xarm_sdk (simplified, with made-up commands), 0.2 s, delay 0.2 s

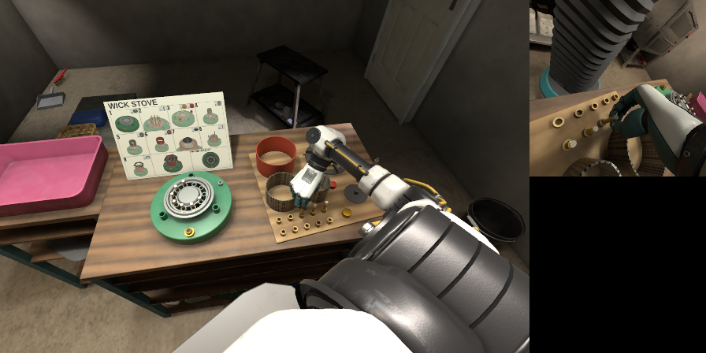R 302 -419 87, -1 5 -100, -19 98 5, 1, tips 15 37 124, 23 54 125, 7 52 125, -10 41 58, -22 40 53. Base. Head -39 52. Camera 49 -53 775, 48 -38 -79, -62 -78 0
arm.set_servo_cartesian([301.7, -419.3, 87.1, 177.2, -0.2, -169.2])
arm.set_gripper_position(7)
arm.move_thumb(15.4, 37.2, 124.0)
arm.move_index(23.4, 54.1, 125.5)
arm.move_middle(6.8, 51.8, 124.9)
arm.move_ring(-9.9, 41.1, 57.9)
arm.move_little(-21.5, 40.5, 52.6)
base.move(0.0, 0.0, 0.0)
head.move(-38.6, 51.6)

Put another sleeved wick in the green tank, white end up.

arm.set_servo_cartesian([350.6, -351.3, 117.2, 176.1, -1.3, -176.6])
arm.set_gripper_position(5)
arm.move_thumb(16.2, 48.1, 120.3)
arm.move_index(22.0, 47.9, 123.3)
arm.move_middle(6.3, 48.4, 123.6)
arm.move_ring(-9.9, 42.1, 55.9)
arm.move_little(-21.5, 41.5, 50.6)
base.move(-0.1, -0.1, 0.0)
